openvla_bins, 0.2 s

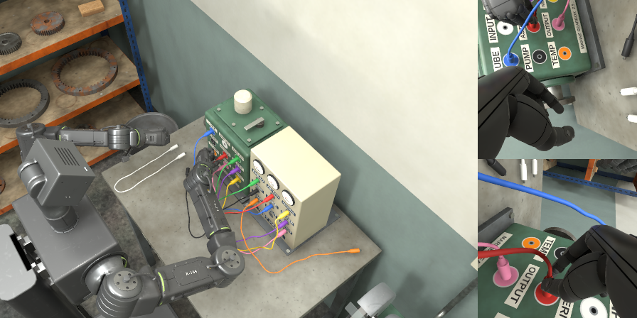R -78 1 1627, 66 -11 74, -62 -63 47, 0, tips 15 30 105, 14 46 106, 6 37 54, -8 36 48, -18 35 44. L -276 -77 1673, 13 -20 97, -99 -12 10, 9, tips 12 -24 104, 13 -55 105, 5 -36 62, -8 -34 56, -18 -33 50. Base. Camera 1464, -1 -59 -81

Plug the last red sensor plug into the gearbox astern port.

124 130 126 128 128 128 0 128 128 128 128 128 128 128 128 128 128 128 128 128 128 128 129 128 129 128 128 128 30 128 128 128 128 128 128 128 128 128 128 128 128 128 128 128 128 128 128
